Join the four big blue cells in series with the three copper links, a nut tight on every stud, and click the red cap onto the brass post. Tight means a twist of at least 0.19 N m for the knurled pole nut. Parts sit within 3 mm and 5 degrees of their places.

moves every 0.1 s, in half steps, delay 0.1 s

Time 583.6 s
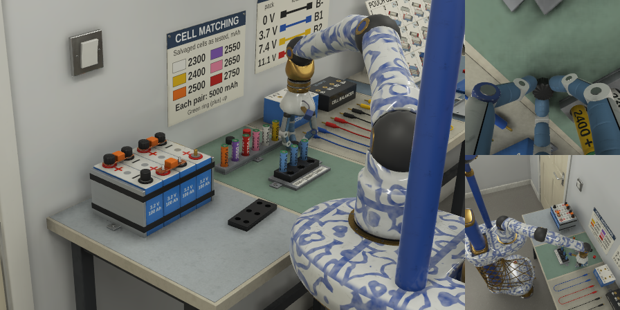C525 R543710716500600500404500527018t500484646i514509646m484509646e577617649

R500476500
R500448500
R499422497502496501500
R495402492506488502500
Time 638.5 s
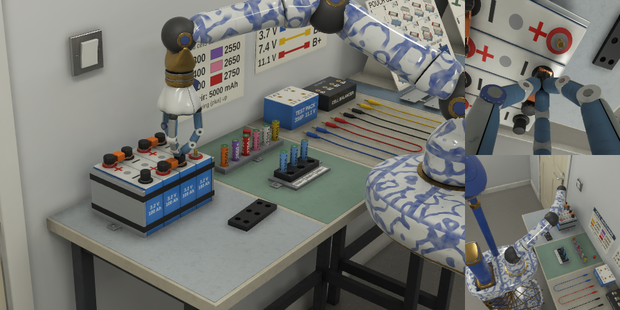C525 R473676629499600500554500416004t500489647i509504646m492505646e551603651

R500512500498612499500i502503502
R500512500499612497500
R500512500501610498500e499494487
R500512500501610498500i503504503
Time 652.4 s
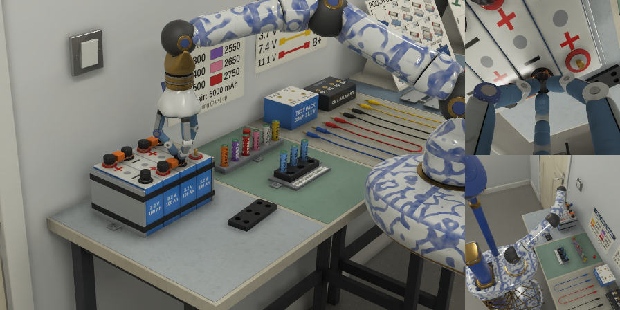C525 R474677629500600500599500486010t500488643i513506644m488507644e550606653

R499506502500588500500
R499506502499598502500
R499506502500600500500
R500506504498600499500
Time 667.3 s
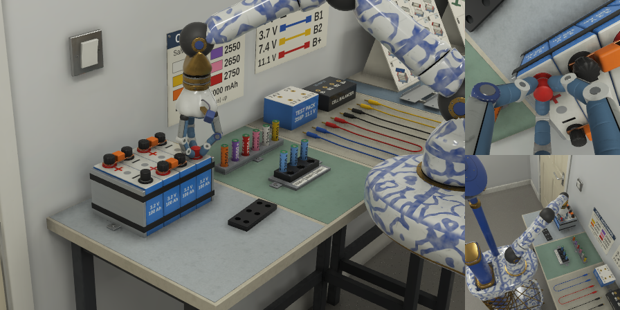C525 R482681640499600501401499516014t500485645i514507645m487507645e558590648

Rt500499500i501500500m499500500
Rt500499499i501501499m499501499
Rt500499499i501501499m499501499
Rt500498499i502501499m499501499
Rt500497500i503502500m498501500
Rt500498500i503502500
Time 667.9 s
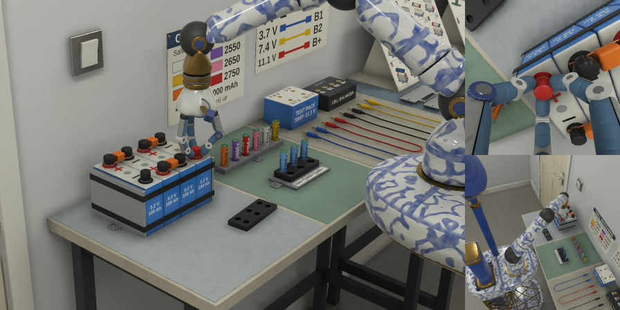C525 R482680640499600501401499516021t500481645i516509645m484509645e558590648

Ri504502500
Ri504502500
R500488500t500494501i509506501m494503501
R501468498t500487501i516510502m488507501
R503446499502500508500t500482501i516510501m484509501
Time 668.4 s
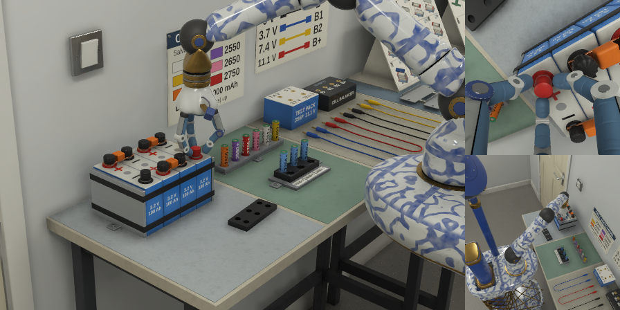C525 R482677639500600501401499516037t500474646i525514646m478513646e559589647

R506428499503500521500t500483501i513508501m485509501
R510426499505500541500m490506500
R515434498507500566500i503502500
R527438496509500575500
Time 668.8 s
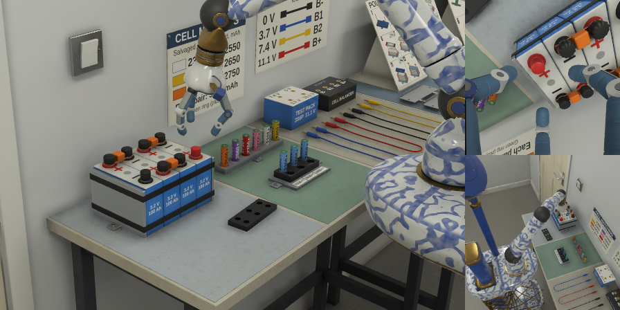C525 R483663640469595505406469516068t500458647i537521647m464521647e577572644

R540436493509498568500
R550442492505498548500
R561454489501498524500
R564470493
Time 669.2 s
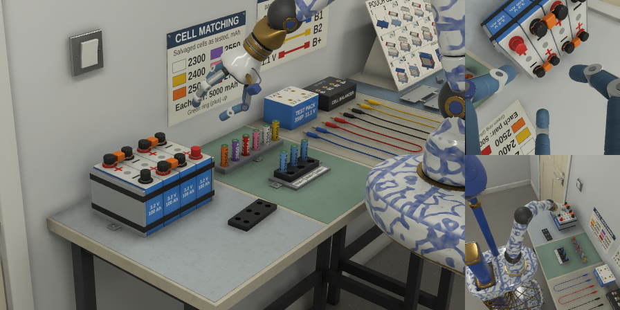C525 R491651638438578508423437513069t500458647i537521646m463521646e597561634

R556486493
R545496493
R535500494
R522500495
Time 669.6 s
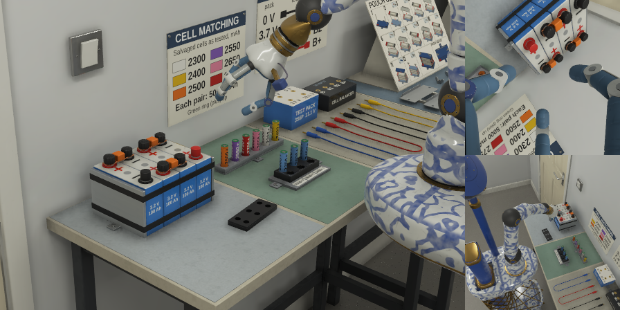C525 R503648637437577508424436513069t500458647i537521646m463521646e612557623

R508500498
hold
hold
hold
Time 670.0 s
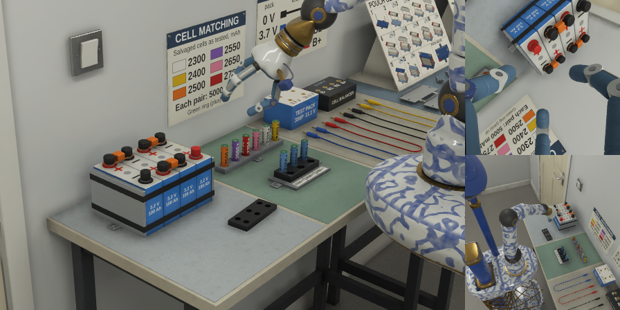C525 R504648637437577508424436513069t500458647i537521646m463521646e613557622

hold
hold
hold
hold
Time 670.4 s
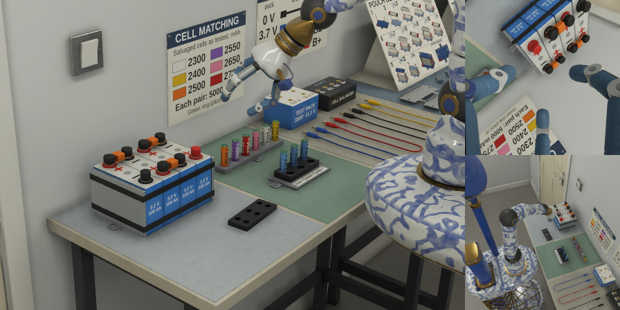C525 R504648637437577508424436513069t500458647i537521646m463521646e612557622

hold
hold
hold
hold
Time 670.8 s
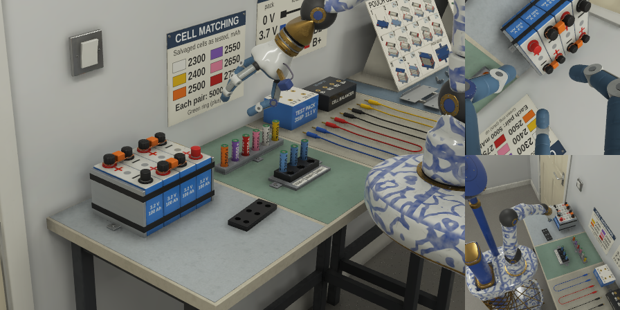C525 R504648637437577508424436513069t500458647i537521646m463521646e612557622

done
